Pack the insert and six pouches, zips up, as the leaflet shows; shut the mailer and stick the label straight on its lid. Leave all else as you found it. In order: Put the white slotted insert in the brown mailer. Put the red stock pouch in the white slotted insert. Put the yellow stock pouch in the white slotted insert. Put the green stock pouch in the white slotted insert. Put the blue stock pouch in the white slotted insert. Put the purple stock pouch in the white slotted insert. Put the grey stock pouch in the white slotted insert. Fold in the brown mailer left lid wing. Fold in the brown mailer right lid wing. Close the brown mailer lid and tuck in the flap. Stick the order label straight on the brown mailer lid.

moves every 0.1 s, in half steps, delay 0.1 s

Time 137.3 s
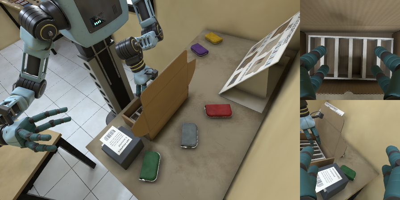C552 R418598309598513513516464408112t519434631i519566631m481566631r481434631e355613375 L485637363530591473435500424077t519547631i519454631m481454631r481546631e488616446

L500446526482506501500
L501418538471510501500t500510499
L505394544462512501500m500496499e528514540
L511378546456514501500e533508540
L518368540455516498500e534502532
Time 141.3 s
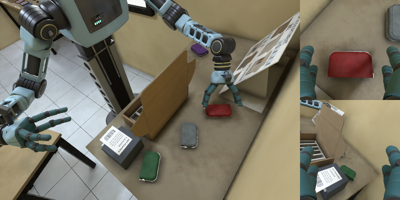C552 R418598309598513513516464408112t519434631i519566631m481566631r481434631e355613375 L553648351495581441400500508112t519566631i519434631m481434631r481566631e517601450

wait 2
R512500514504498502500t500507500i500493500m500493500r500507500 L499508502
R527500529510496507500t500512500i500488500m500488500r500512500 L498520499
R552502551519494511500t500511500i500489500m500489500r500511500 L498538495
R574504571528492516500t500511499i500489499m500489499r500511499 L499550493500502500500t500494500i500506500m500506500r500494500
R591506587533492521500t500511500i500489500m500489500r500511500 L501552494t500488500i500512500m500513500r500488500
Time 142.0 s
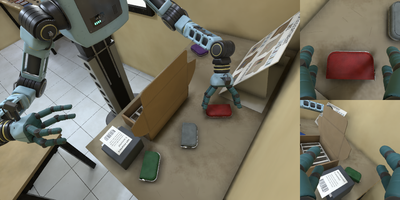C552 R425598315597516517521474406089t519448631i519553631m481553631r481447631e354613377 L552653350495581441400500509112t519565631i519435632m481435631r481565631e516600447

R599508595535490524500t500511500i500489500m500489500r500511500 L498546495t500489500m500511500
R601508600535490524500t500512500i500488500m500488500r500512500 L499534497t500497501i500504501m500505501r500496501
R603508601536492527500t500512500i500489500m500489500r500511500e487486486 L498526499t500498502i500506502m500509503r500490503
R604508603536494527500t500511500i500489500m500489500r500511500e490482474 Lt500498501i500506502m500511503r500489503
R604508603536494528500t500505500i500495500m500495500r500505500 Lt500497501m500511503
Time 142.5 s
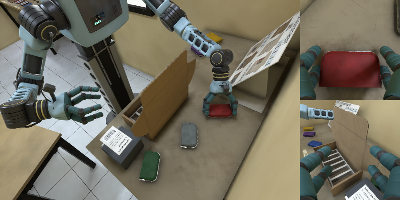C552 R447601335592528528528503404054t519466631i519537631m481537631r481463631e352611376 L552660349494581441400500509090t519554633i519448633m481441631r481560631e514598443

R603510605533494529500t500503500i500495500m500495500r500505500 Lr500489503
R602510603533496529500t500502500i500498500m500498500r500502500
R601510604530498531500t500506499i500492499m500492499r500508499 L501502503500500500500
R601510604530500531500t500502499i500497499m500497499r500503499 L501494503
R599510604530502532500t500499500i500498500m500498500r500502500 L499474506
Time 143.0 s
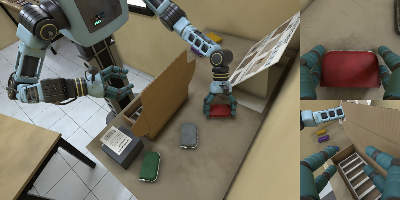C552 R469603356584538539527532409041t519472631i519529631m481529631r481471631e355606361 L552660349494581442400500509086t519553633i519450634m481444632r481558632e514598443

R598510605530504532500e590500421 L498452510
R596508605527508533500e616522443 L493420517498500499500
R596508607525508533500 L488398523496502498500e524514552
R598506607525510533500 L482380527494502498500e527510553
R599506608523510532500 L477370529492504499500
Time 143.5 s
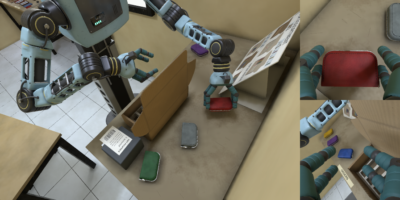C552 R490606377575549545513555418044t519470631i519530631m481530631r481470631e379610350 L551644352495580441400501510086t519553633i519450634m481444632r481556632e518602452

R601506609524512530500 L475364533492504499500
R600506606522514529500 L476362540489506500500
R592506600520514528500 L478364551487506499500
R579504589516514524500 L479370563486506498500
R558502567512512518500 L484384578483506499500
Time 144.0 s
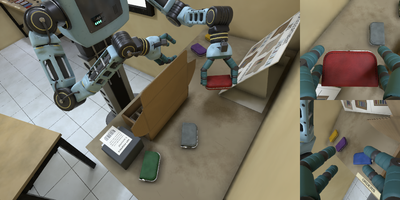C552 R509608396569555547495568427044t519470631i519530631m481530631r481470631e404616354 L547619359495576435401504512086t519553633i519450634m481445632r481556633e522602460

R536500542 L488398593480508500500
R517500521504504506500 L492426610478508501500
R507500509 L495454624475508502500
L497488634472508503500
L493516637470508504500
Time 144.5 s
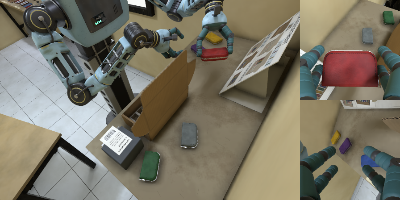C552 R515608403567558547487571430044t519470631i519530631m481530631r481470631e416616360 L546602383492563423401506515086t519553633i519450634m481445633r481556633e522607484

L486540633469508506500
L474558626468506508500
L457566614466506509500
L437568601463504510500
L413558585463502510500
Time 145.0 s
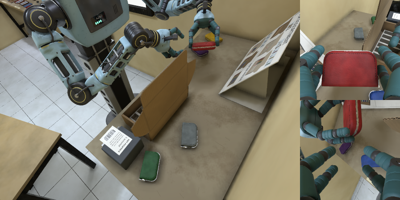C552 R515608403567558547487571430044t519470631i519530631m481530631r481470631e416616360 L540612408485542410402504519086t519553633i519450634m481445633r481556633e500616510

L395544566465500511500
L385524544467500512500
L387508525471500512500
L408498511477500508500
L435494505485502504500
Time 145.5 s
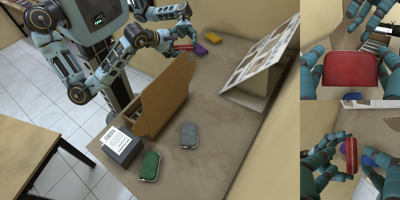C552 R515608403567558547487571430044t519470631i519530631m481530631r481470631e416616360 L519617418483520403401501517086t519553633i519450634m481445633r481555633e469619518

L462494501492502503500
hold
hold
hold
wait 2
R496498500 L496500498
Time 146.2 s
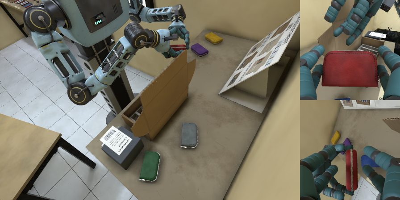C552 R515608403567558547487571430044t519470631i519530631m481530631r481470631e416616360 L515617418482516403402500518086t519553633i519450634m481445633r481555633e465618518

hold
R496498500
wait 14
R498506504
R501514509501502498500
R503526519
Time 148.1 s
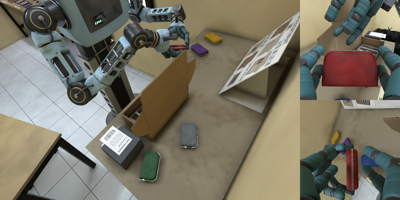C552 R515608403567558547487571430044t519470631i519530631m481530631r481470631e416616360 L514617418482516403402500518086t519553633i519450634m481445633r481555633e465618518

R504532526t500506500i500494500m500494500r500506500
R503534529t500512500i500488500m500488500r500512500
R502528527t500512500i500488500m500488500r500512500
R500518520t500506500i500494500m500494500r500506500
R500510511t500503499i500494498m500494498r500506498
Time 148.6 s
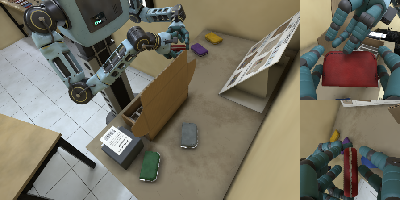C552 R516614408567558546487571431024t519480631i519521631m481521631r481479631e414618363 L514617418482516403402500518086t519553633i519450634m481445633r481555633e465618518

Rt500504498i500491497m500490496r500510496
Rt500504498i500492497m500490496
R497500501
hold
Lt500503500i500496500m500503501r500497501
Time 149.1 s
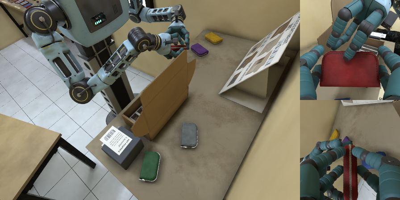C552 R517616409567557546487571431008t519486629i519510628m481518630r481482630e414619364 L514617418482516403402500518086t519553633i519450634m481444632r481557632e465618518

Lt500509499i500489499m500495500r500504500
Lt500512498i500485497m500491499r500508499
Li500488497m500491499r500507499
Rm500492498 Lt500505499m500494499r500505499
Lm500498499
Li500498500r500501500
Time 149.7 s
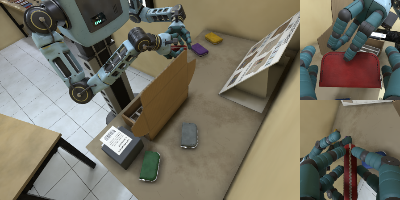C552 R517616409567558546487571431008t519486629i519510628m481518630r481483630e414619364 L514617418482516403402500518112t519566631i519435631m481434631r481566631e465618518

L497498501r500499500
L498498504r500499500
L500496511
R496500498 L502494527
R494502493497502501500 L506492546
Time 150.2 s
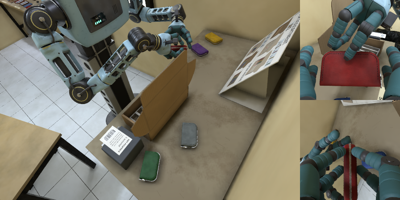C552 R517616409567558546487571431008t519486629i519510628m481518630r481483630e414619364 L515616419482516403402500518112t519566631i519434631m481434631r481566631e464618519

R490504483489508504500 L515494565503504497500
R484508471482514507500 L526500576508508492500
R478512460473520512500 L540512578516516487500
R471516451470524515500 L554522576523520482500
R467518445464528517500 L565530572529524478500
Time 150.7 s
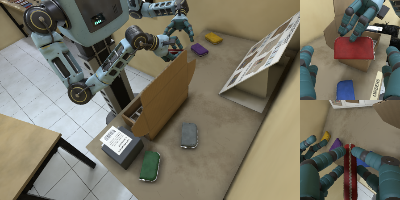C552 R513618403567567531476560424008t519486629i519510628m481518630r481483630e413618362 L521618434477525406403504525112t519566631i519434631m481434631r481566631e469614525

R464518441463528519500 L568534569532526477500
R464518443462530518500 L569534567534528476500
R465520446462528518500e512486483 L571536568535528474500
R468524447461528520500e515486485 L570534569535528474500
R472528449463528521500e520486489 L570534569535528474500
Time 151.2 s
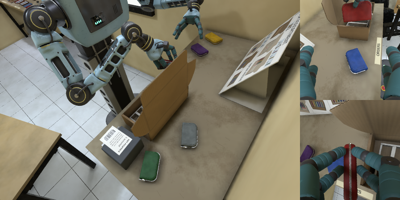C552 R506623390561579498453534418008t519486629i519510628m481518630r481483630e414616359 L536626449466550420412512546112t519566631i519434631m481434631r481566631e488608529

R479534454463528521500 L568534569535528474500
R483538458463528519500 L569536567535528474500
R491538466464524517500 L567538566535526474500
R495534472470522515500e524502519 L567538566535526474500
R497526481478514510500e516508524 L567538568535526474500
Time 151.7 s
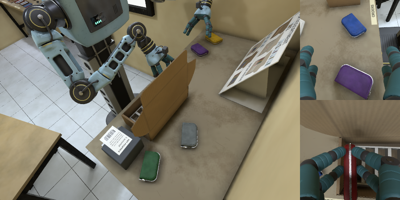C552 R503631381547582468436506424008t519486629i519510628m481518630r481483630e419614359 L551635463463573442426514565112t519566631i519434631m481434631r481566631e504598530

R498516490487510505500e508510523 L568536569535528474500
R498508495e504508517 L568536569535528474500
R497502497497502501500 L567536566535528474500
L567536566535528474500
L566536565535526474500
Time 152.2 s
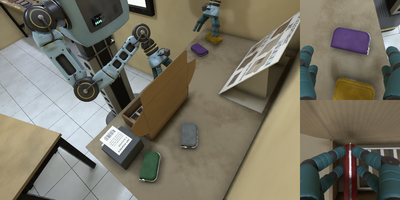C552 R503633380543582461432500426008t519486629i519510628m481518630r481483630e420616362 L566643477468590469443509582112t519566631i519434631m481434631r481566631e515589528

L557532559532524477500
L546526550527520479500
L531516533520514485500
L515508520
L505504509
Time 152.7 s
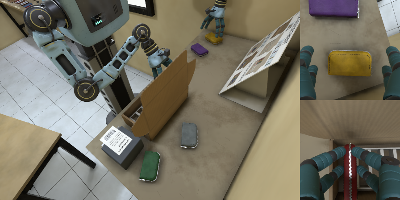C552 R503633380543582461432500426008t519486629i519510628m481518630r481483630e420616362 L576649487477597488455500589112t519566631i519434631m481434631r481566631e519586526

hold
hold
L498498499
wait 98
R497504501 L498508499
R497510503498500499500e493510512 L501520498501502498500
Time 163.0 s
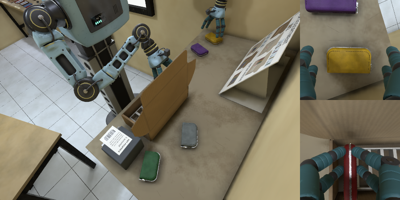C552 R503633380543582461432500426008t519486629i519510628m481518630r481483630e420616362 L576649487478597489455500589112t519566631i519434631m481434631r481566631e519586525

R495524502e482518523 L503538497
R495536502496498498500e474526530 L503548497t500494500i500506500m500507500r500494500
R496548500e468528534 L502552496t500488500i500512500m500513500r500488500
R496552500e467528536 L499546497i500511500m500511500
R496552500 L496536498t500498500i500504501m500505501r500495501
